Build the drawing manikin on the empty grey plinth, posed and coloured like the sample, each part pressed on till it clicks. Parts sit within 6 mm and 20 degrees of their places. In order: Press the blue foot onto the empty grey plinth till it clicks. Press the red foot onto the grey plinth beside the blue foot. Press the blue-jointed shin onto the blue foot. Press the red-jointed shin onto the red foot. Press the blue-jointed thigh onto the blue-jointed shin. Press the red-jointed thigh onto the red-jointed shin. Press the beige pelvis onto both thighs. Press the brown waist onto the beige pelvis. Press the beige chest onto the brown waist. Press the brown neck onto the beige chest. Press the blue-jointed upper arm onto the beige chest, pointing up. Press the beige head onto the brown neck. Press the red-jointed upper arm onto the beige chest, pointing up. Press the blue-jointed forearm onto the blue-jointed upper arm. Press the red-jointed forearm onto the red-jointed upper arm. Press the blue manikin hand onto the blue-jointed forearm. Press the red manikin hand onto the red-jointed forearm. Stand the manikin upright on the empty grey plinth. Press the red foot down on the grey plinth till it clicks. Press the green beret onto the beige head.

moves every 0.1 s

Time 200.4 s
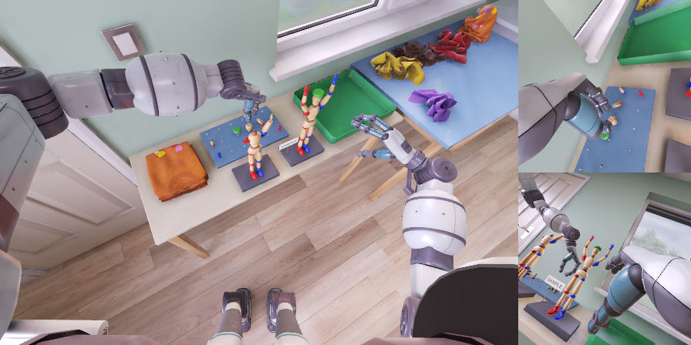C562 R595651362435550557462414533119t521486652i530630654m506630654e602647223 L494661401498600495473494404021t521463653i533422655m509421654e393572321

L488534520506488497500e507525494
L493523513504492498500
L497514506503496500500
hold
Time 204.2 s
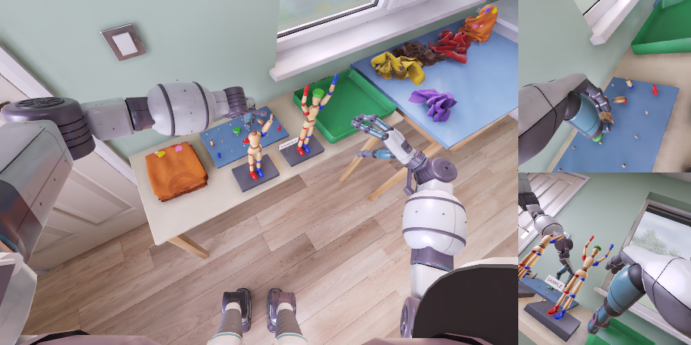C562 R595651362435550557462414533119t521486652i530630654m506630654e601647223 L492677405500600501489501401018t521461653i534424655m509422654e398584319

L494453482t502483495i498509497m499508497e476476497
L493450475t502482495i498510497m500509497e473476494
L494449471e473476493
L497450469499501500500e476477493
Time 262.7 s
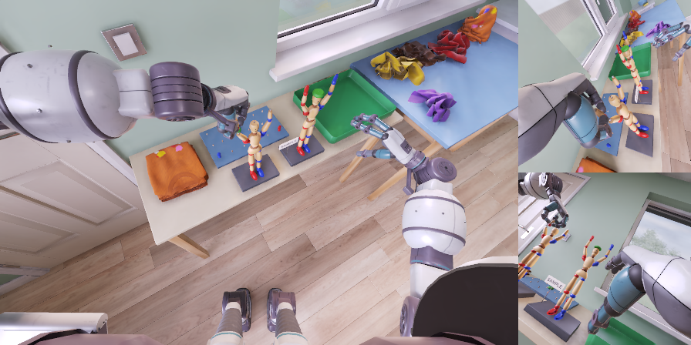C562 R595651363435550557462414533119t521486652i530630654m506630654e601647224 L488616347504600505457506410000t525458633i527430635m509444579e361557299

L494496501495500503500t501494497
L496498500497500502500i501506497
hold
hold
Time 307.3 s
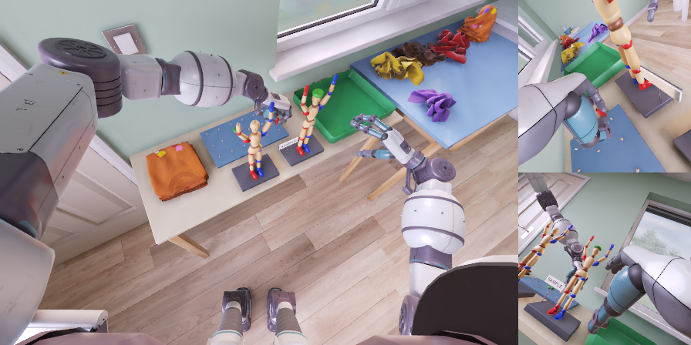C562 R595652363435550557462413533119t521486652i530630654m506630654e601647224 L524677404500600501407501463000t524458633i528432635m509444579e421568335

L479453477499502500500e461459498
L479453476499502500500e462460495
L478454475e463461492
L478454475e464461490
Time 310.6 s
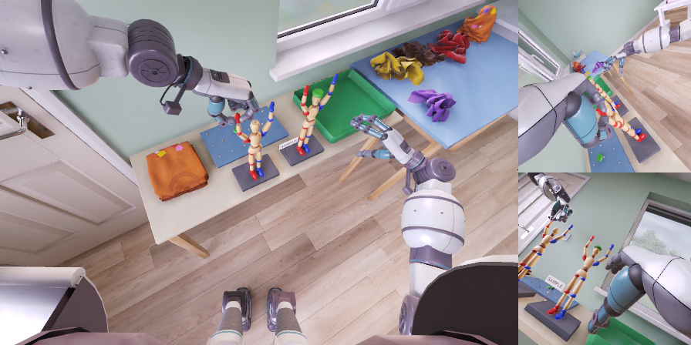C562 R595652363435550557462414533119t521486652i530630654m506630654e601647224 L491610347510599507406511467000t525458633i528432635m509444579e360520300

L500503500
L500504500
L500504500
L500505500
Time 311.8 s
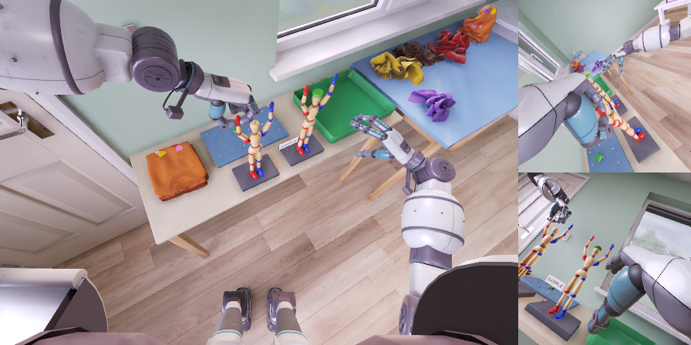C562 R595652363435550557462414533119t521486652i530630654m506630654e601647224 L491613347510599507406511467000t525458633i528432635m509444580e361521301

Lm500500499
L499503500t503485494i503516491
L498505500
L497506499
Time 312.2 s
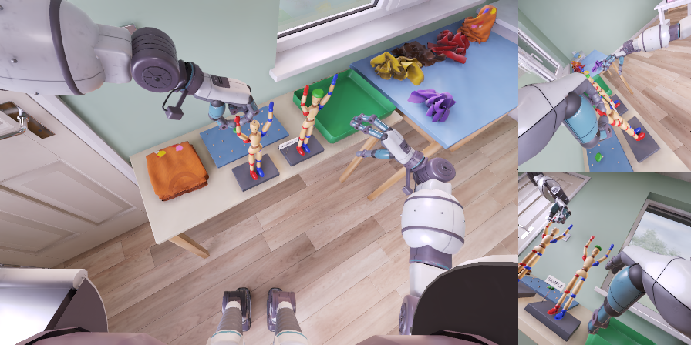C562 R595652363435550557462414533119t521486652i530630654m506630654e601647224 L490613347510599507406511467000t525458633i528433635m509444579e360522300

L497508499
L497509499e500501500
L497510499
L498510499
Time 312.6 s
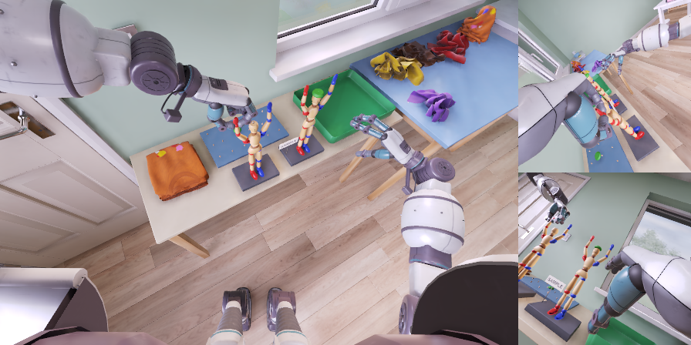C562 R595652364435550557462414533119t521486652i530630654m506630654e601647225 L489615347510599507406512467000t525458632i528433635m509444579e360522300

L498511499
Lt501485494i503515492
R500501501 L500501501500500500500
hold
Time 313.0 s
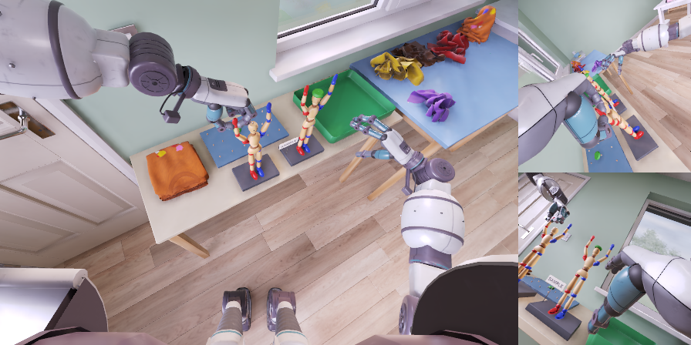C562 R595653363435550557462414533119t521486652i530630654m506630654e601647225 L489614346510599507406512467000t524458632i528433635m509444579e359522299

L501502502
hold
hold
hold
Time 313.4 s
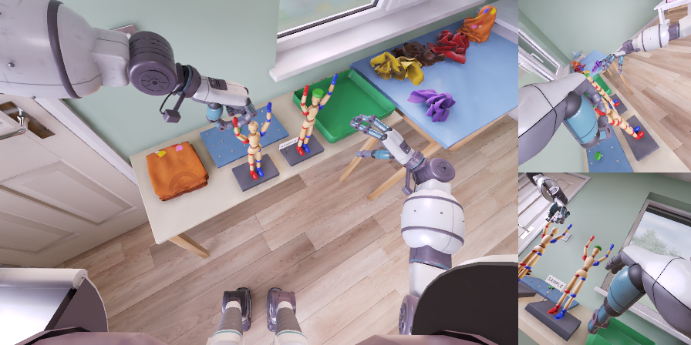C562 R595653363435550557462414533119t521486652i530630654m506630654e601647225 L489614346510599507406512467000t524458632i528432635m509444579e359522299

hold
Li503514492
L501502501t501493497i501507496
L503501501t501500500i500501500
L504501502t500501500i500499500
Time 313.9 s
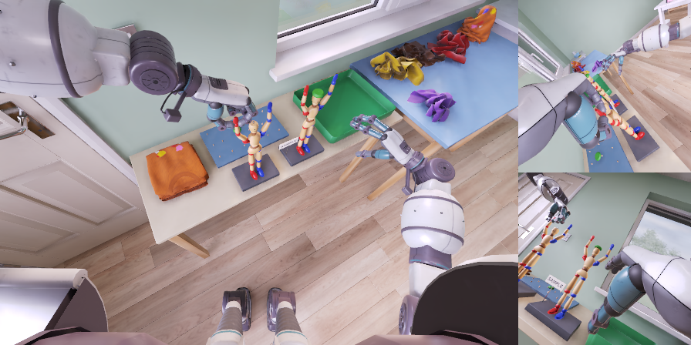C562 R595653363435550557462414533119t521486652i530630654m506630654e601647224 L490614346510599507406512467001t524459632i527432635m509444579e360522300

L503501502
L502501501t500501500
Li500499500
Lt500505501i499494500m500500502
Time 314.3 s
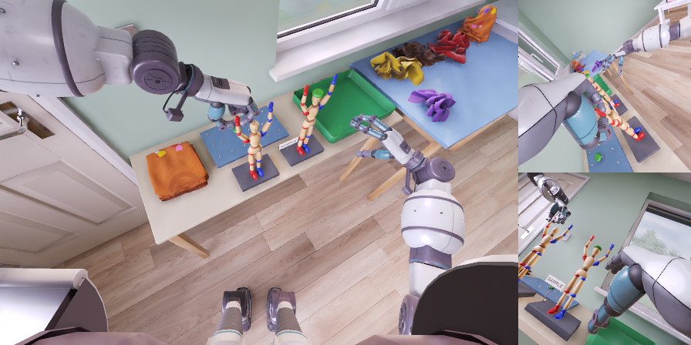C562 R595653363435550557462414533119t521486652i530630654m506630654e601647224 L490614347510599507406512467003t523461632i527430635m509444579e360522300

Lt501508502i499489500m500501507
Lt501506501m500500507
Lt500501500i499496500m500500507
Lt500498500m500500507
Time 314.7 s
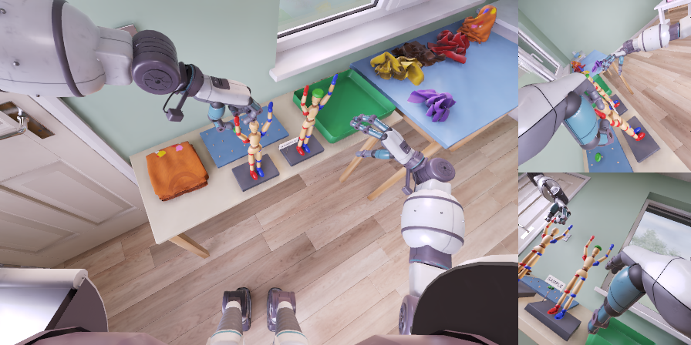C562 R595653363435550557462414533119t521486652i530630654m506630654e601647224 L490614347510599507406512467013t524466633i526420635m509445587e360522300

Lt500497500i500501500m500501506
Li500502500m500500504
L500499501t500496500i501505500m500500502
Lt500496500i501505500
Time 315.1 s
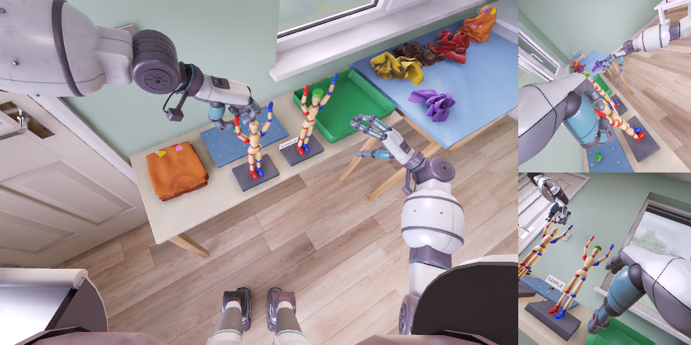C562 R595653363435550557462414533119t521486652i530630654m506630654e601647224 L490614347510599507406512467008t524463634i527424635m509446593e361522300

L501499500i501505500
Lt500497500i500505500
Lt500497500i500505500
Lt500496500i500505500
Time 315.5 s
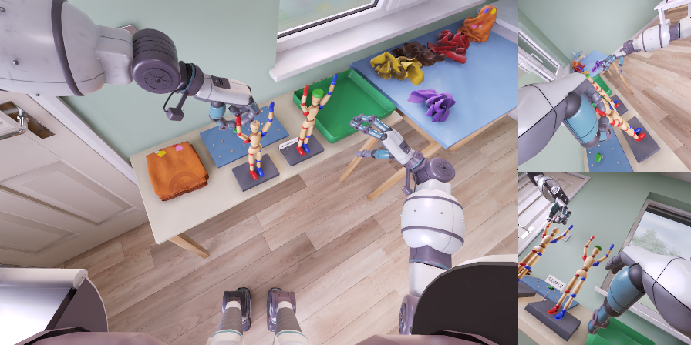C562 R595653363435550557462414533119t521486652i530630654m506630654e601647224 L490614347510599507406512467002t524460634i527429636m509446593e361522301

Lt500500499i500501499
Lt501496497i501504497m500500499
Lt501491495i502508495m500501496
Lt501488494i502511494
L499500500m500500496
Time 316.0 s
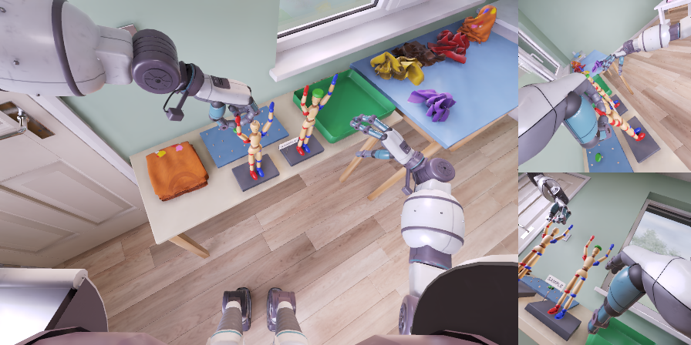C562 R595653363435550557462414533119t521486652i530630654m506630654e601647224 L490614347510599507406512467000t524458632i527431634m509446589e361522300

L498501499t502488496i502511495m500500496
L498502499m500500496
L498502499m500500496
L498503499i502511494m500500496
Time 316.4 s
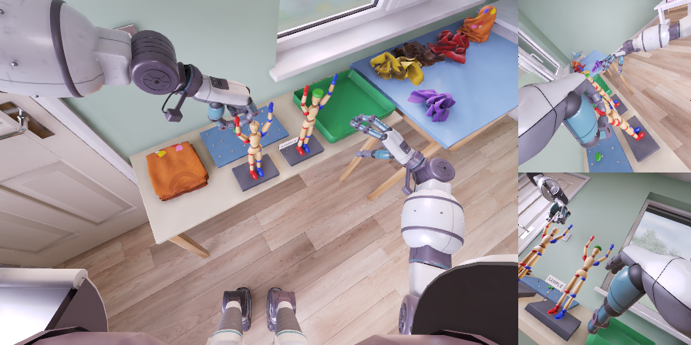C562 R595653363435550557462414533119t521486652i530630654m506630654e601647224 L490614347510599507406512467000t524457633i528431635m509446584e360522300

L498503499
L498504499t502489495m500500496
L498504499
hold
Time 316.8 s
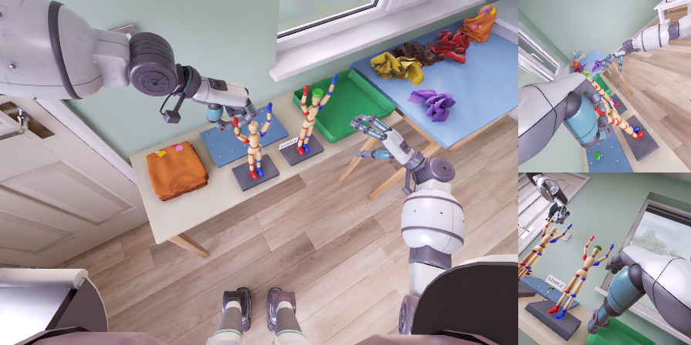C562 R595653363435550557462414533119t521486652i530630654m506630654e601647224 L489615346510599507406512467000t524457632i527431635m509446580e359522299

L499503500m500498499
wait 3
L499503500
L498503499
hold
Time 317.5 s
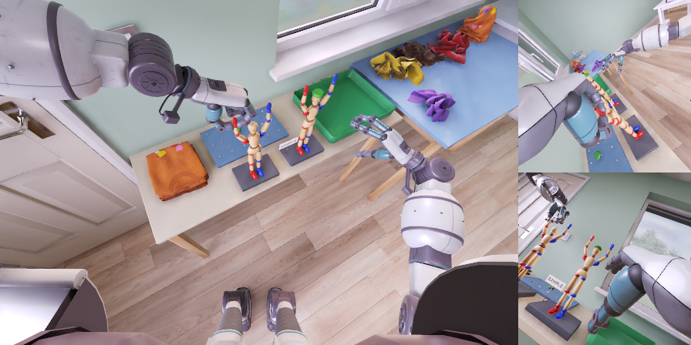C562 R595653363435550557462414533119t521486652i530630654m506630654e601647224 L488615346510599507406512467000t524457632i527431634m509444579e359523299

hold
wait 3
L499503500
L498504500
L497504499
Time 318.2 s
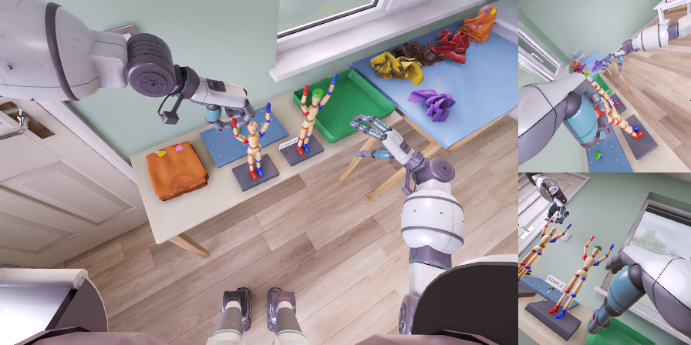C562 R595653363435550557462414533119t521486652i530630654m506630654e601647224 L488615346510599507406512467000t524457632i527431634m509444579e358523298

L497504498
hold
hold
hold
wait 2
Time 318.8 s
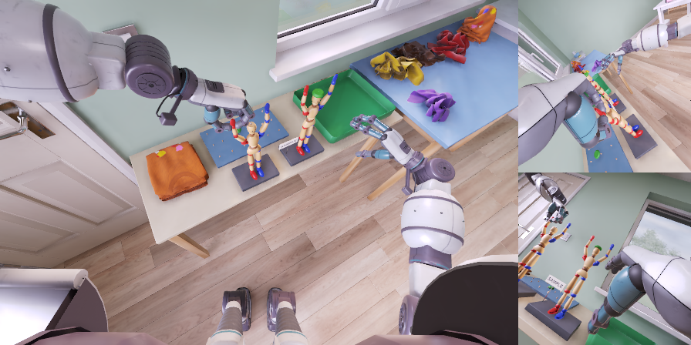C562 R595653363435550557462414533119t521486652i530630654m506630654e601647224 L487615345510599507406512467000t524457632i527432634m509444579e358523298

hold
L499504500
L498504499
L497504499
L497504499
L497505499
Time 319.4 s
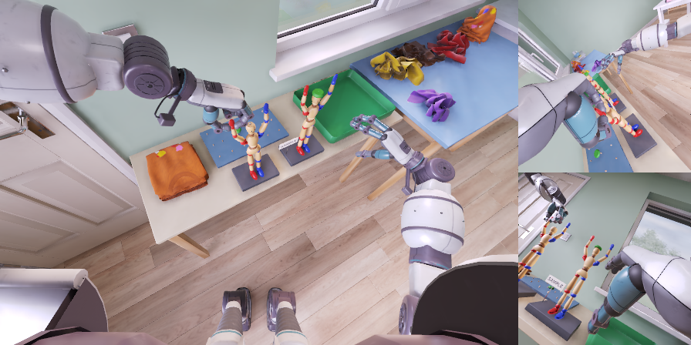C562 R595653363435550557462414533119t521486652i530630654m506630654e601647224 L486615345510599507406512467000t524458632i527431634m509444579e357523297

L497505498
L497505498
L497505498
hold
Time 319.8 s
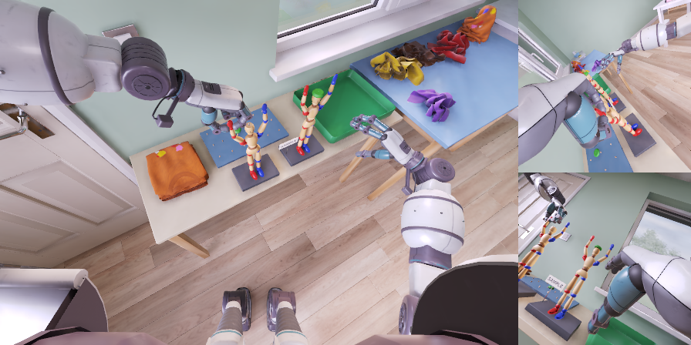C562 R595653363435550557462414533119t521486652i530630654m506630654e601647225 L485615345510599507406512467000t524458632i527432634m509444579e356523296

hold
L499504500
Lt503488496
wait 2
L500504500
L502503501
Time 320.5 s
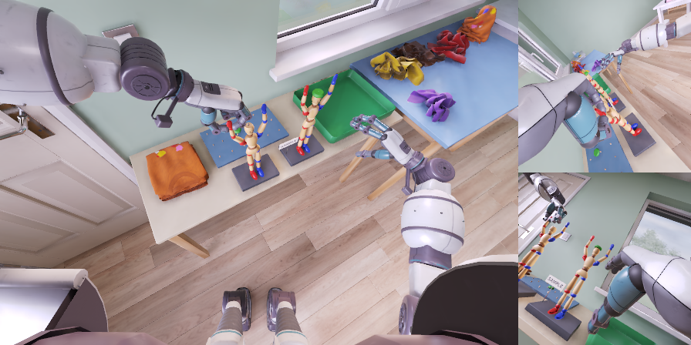C562 R595653363435550557462414533119t521486652i530630654m506630654e601647225 L485615345510599507406512467000t524458633i528432634m509444579e356523296

L504502502e505497506
L505502503
L506501503
L505501502
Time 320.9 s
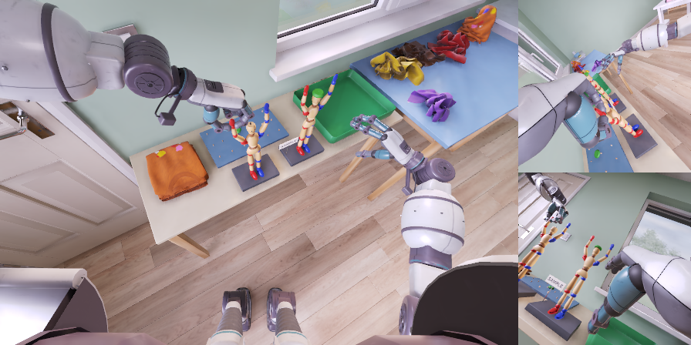C562 R595653363435550557462414533119t521486652i530630654m506630654e601647224 L487615345510599507406512467000t524458633i528432634m509444579e358522298

L505501502
L505501502
L505500503
L505500503
